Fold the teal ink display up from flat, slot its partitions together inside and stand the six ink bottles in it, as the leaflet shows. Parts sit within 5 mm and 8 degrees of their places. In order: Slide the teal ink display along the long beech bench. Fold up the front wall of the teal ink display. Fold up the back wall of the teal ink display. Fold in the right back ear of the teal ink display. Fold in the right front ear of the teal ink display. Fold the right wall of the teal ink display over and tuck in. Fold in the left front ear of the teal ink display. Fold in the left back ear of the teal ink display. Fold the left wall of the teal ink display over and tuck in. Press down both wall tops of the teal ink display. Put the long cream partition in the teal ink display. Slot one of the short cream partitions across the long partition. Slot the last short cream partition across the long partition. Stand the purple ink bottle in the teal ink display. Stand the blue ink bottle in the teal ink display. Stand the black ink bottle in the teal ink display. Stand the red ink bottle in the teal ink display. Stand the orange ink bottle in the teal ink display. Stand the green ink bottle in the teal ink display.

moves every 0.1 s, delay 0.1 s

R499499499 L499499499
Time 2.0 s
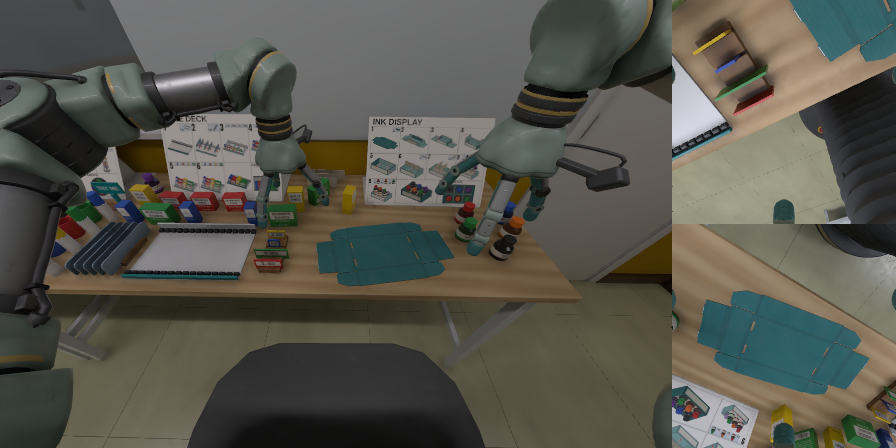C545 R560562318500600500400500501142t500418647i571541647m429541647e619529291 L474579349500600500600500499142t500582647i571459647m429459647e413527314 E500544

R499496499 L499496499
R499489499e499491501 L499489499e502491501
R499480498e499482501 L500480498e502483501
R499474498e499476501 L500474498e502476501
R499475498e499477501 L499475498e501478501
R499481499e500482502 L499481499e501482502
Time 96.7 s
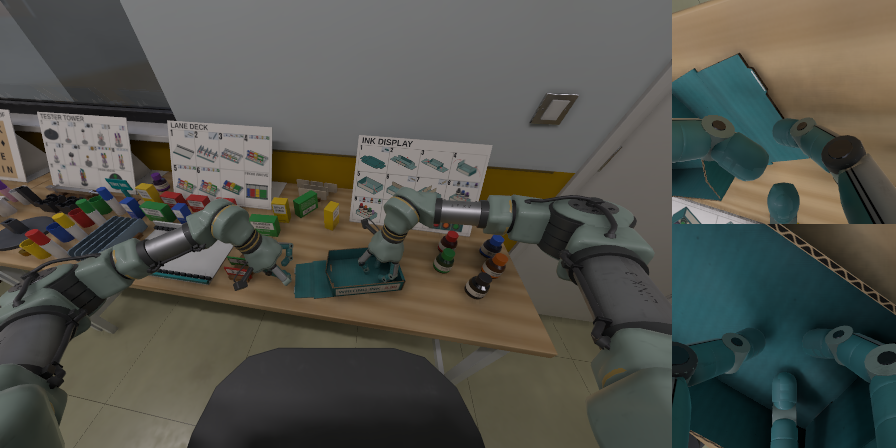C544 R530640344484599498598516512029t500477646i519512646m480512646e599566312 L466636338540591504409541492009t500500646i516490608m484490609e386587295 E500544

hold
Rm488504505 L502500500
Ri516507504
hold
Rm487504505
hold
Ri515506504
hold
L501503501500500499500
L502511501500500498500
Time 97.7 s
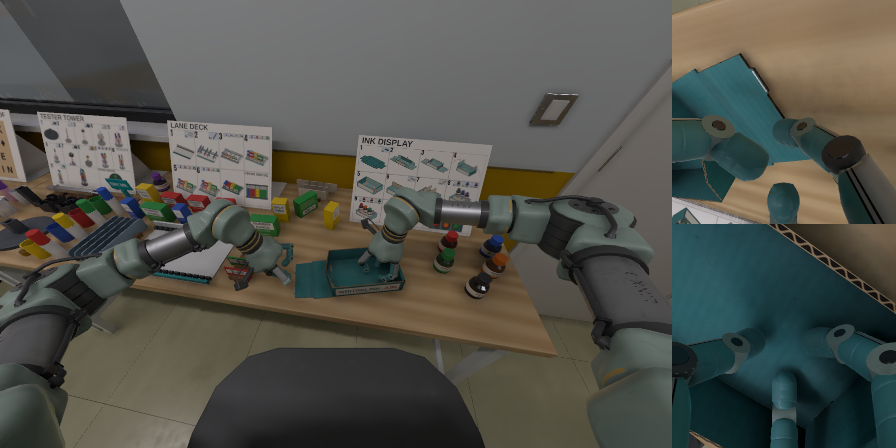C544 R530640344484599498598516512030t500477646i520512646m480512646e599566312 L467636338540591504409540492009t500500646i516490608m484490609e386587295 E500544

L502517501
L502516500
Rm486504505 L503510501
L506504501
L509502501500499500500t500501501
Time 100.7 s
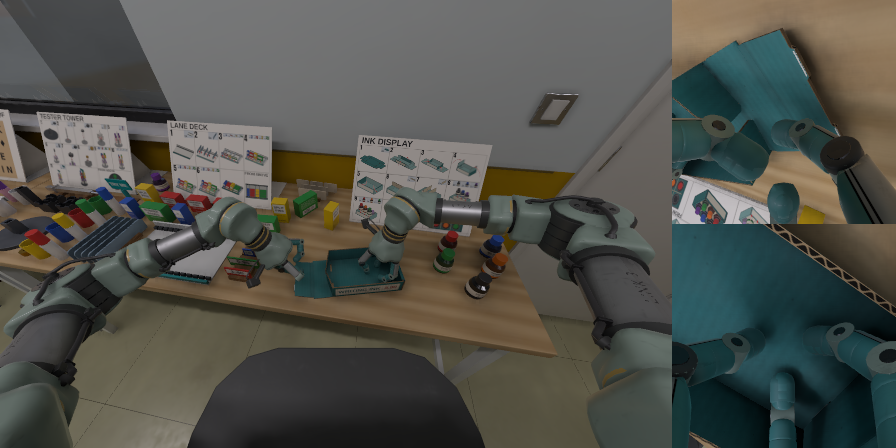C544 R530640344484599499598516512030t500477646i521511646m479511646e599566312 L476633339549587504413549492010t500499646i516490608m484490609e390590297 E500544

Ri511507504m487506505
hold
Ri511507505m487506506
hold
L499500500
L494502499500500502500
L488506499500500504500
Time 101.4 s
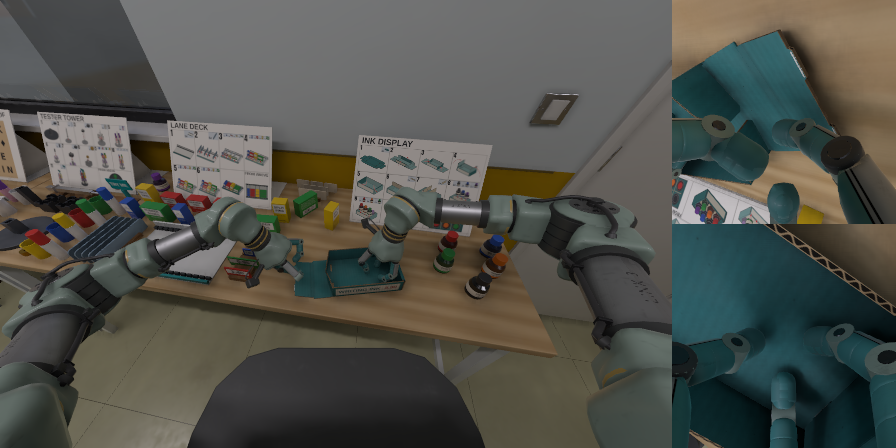C544 R530639344484599499598516512030t500477646i520512647m480512647e599566312 L475633339549587504413549491010t500500646i516490608m484490609e390590297 E500544

Ri511507504 L484508498500500505500
L483509498499500505500
L487514498499500505500
Ri510506503 L493520499499500504500
Rm488505504 L505518500500500504500
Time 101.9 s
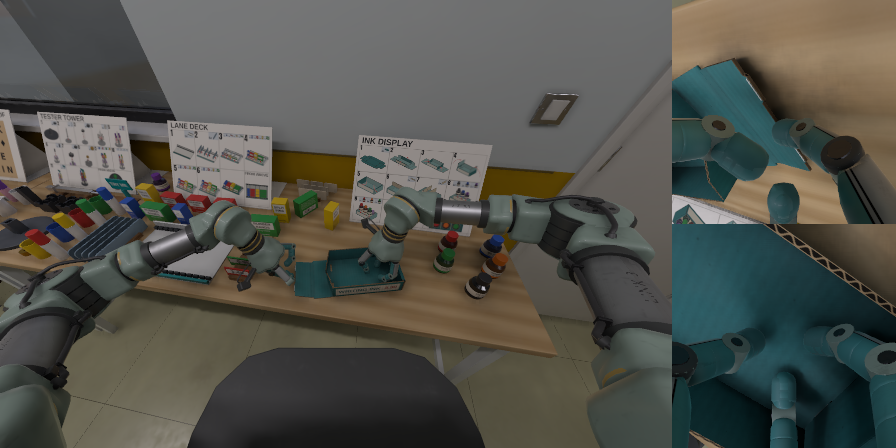C544 R530639344484599499598516512031t500477646i520512647m480512647e599566312 L468638339542591504410542491010t500500646i516490608m484490609e387589295 E500544

L516509502500500505500
L522499503500500505500
L522495503499500506500t500501501
L518488502499500506500
L516479501500500506500
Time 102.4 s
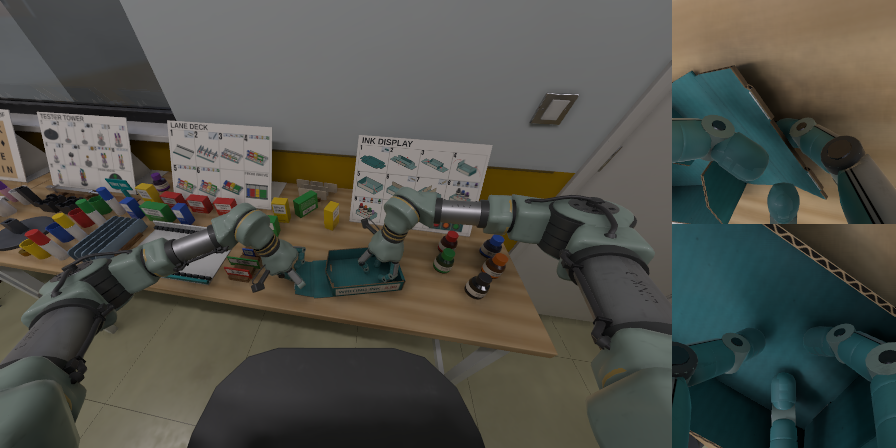C544 R530640344484599499598516512031t500477646i520512647m479512647e599566312 L475641339535594503407535491010t500500647i516490608m484490609e394590300 E500544

L517471502500500505500
L521467502500500505500
L527469503499500506500
Rm489505505 L532472503499500507500t500496498
Ri509506503 L536478504499500508500t500495497
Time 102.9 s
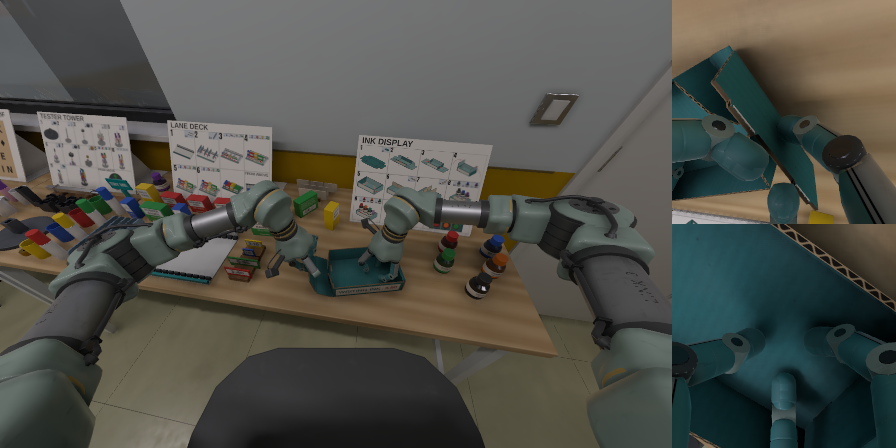C544 R530640344484599499598516512031t500477646i520512647m479512647e599566312 L484628340526597503404526491011t500503648i516490608m484490609e403582310 E500544

L537485504499500508500t500495497
Ri509505503 L535493504499500507500
Rm489505505 L530498503499500506500
L508500501500500503500t500497498
L484500498500500500500
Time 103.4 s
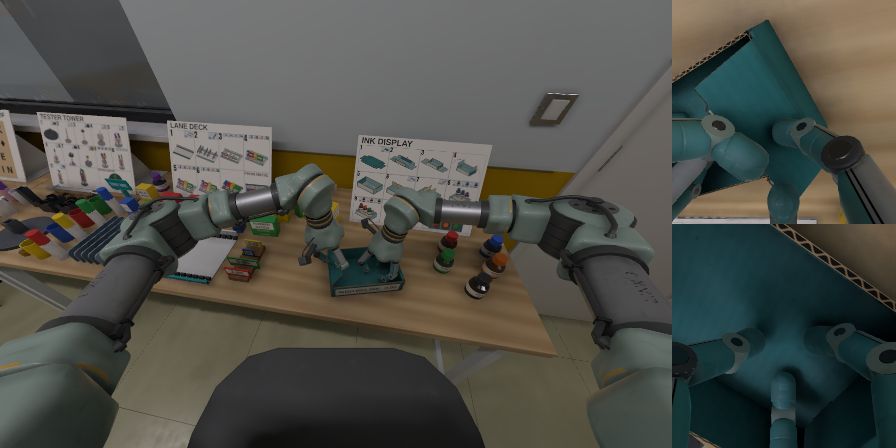C544 R529640344484599499598516512030t500477646i521511647m480511647e599566312 L498623341514599501402515490009t500500647i516490608m484490609e422574320 E500544

Ri508506503 L464501496500500497500
L457502495500500497500
L454501495t500500501
L456499495500502499500t500501501
Ri507506503 L468490497503517502500t500502502
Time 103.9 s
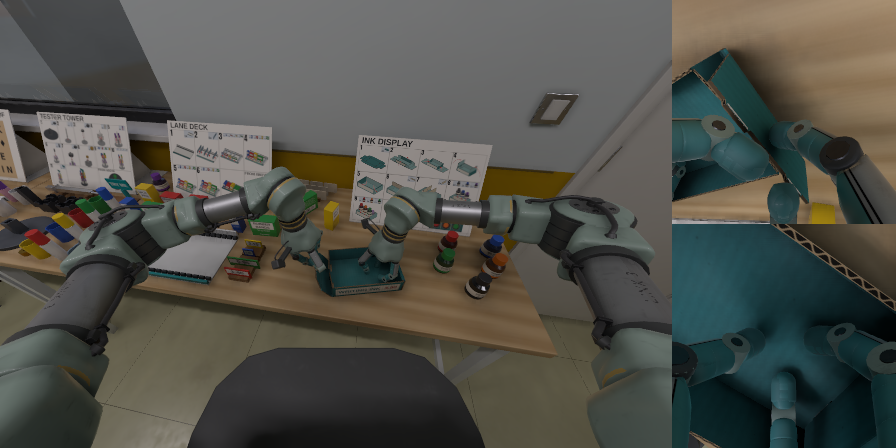C544 R530640344484599499598516512030t500477646i521511647m480511647e599566312 L482624340517598502402517490011t500497645i516490608m484490609e409575315 E500544

L482481499505536505500t500502501
L493473500506549507500
L495473500505551507500
L497480499503536505500
Ri506506503
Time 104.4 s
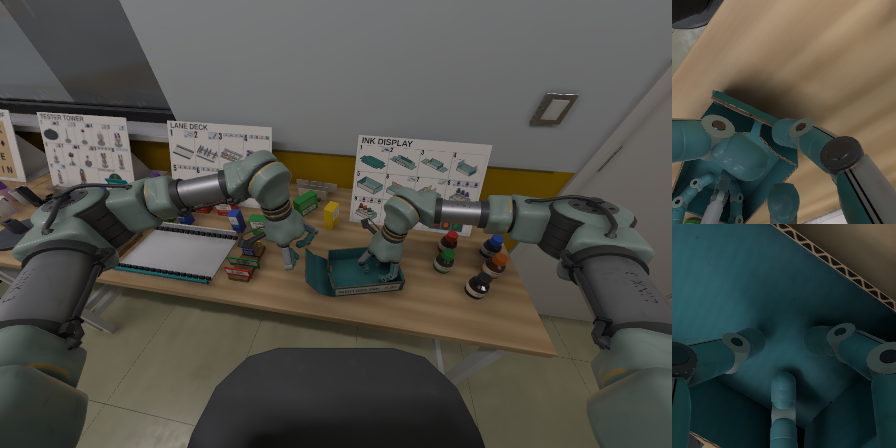C544 R529640344484599498598517512030t500477646i521511647m480511647e599566312 L474615339510599501414509549010t500500646i516490608m484490609e403563314 E500544

L500498500500504501500
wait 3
Rm489506504
Ri505506503
L501500500
hold
Rm490505505
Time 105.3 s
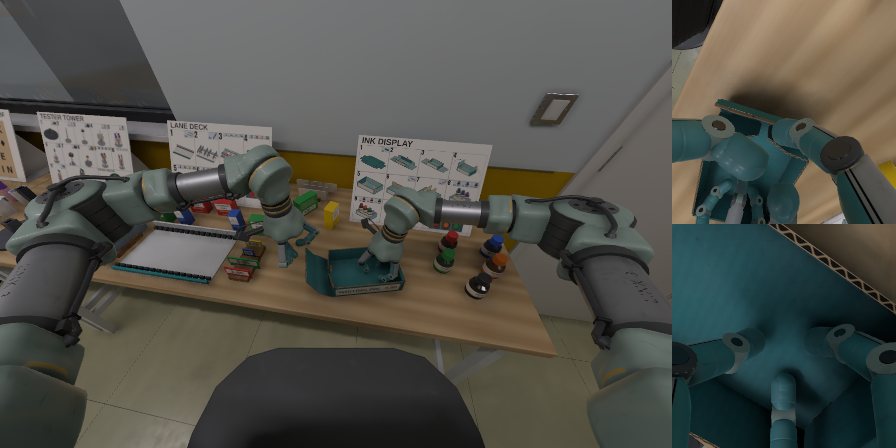C544 R530640344484599499598516512031t500477646i520512647m479512646e599566312 L474614339509600500418507556010t500500647i516490608m484490609e403559315 E500544

Rm491505505 L501499500
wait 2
Lt500504502i501500503m499500503
Lt500522507i507496519m493496519
Ri505505503m491505505 Lt500550508i527485536m473485536
Lt500568501i546473534m453473534
Lt500559493i543475519m456475519
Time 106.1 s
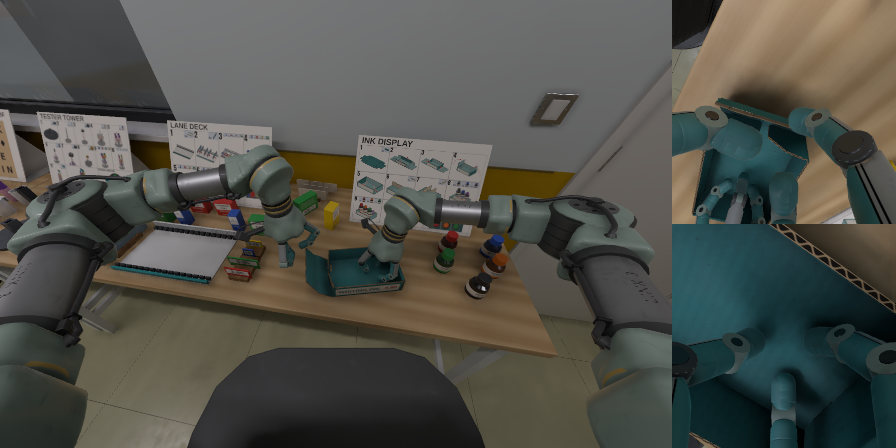C544 R530640344484599499598516512031t500477646i520512647m479512647e599566312 L474613339509600500418507556036t500522654i524486628m476486629e404559315 E500544

Lt500536492
Lt500515494i514492498m487492498
Ri505505502m491505504
Rm492505504 Lt500501499
L499500501501508500500t500493500i493504500m506504500
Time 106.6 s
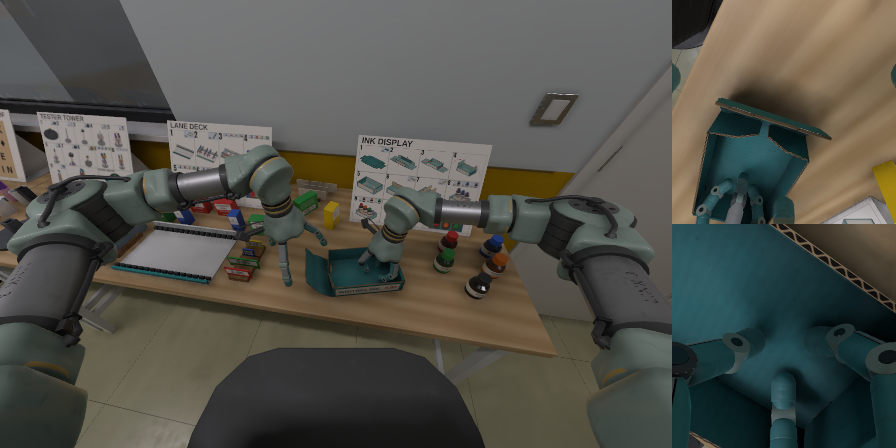C544 R530640344484599499598516512030t500477646i520512647m479512647e599566312 L474613339509600500418507556142t500581647i569460647m431460647e404559315 E500544

L497500502503523499500t500485500i490506500m510506500
L495500503504537499500t500487500i490506500
Ri504505502 L495500503505544498500t500491499i491505499m508505499
L494500504505545498500t500495500i491505500m509505500
L494500504505545498500t500496500i490506500m509505500
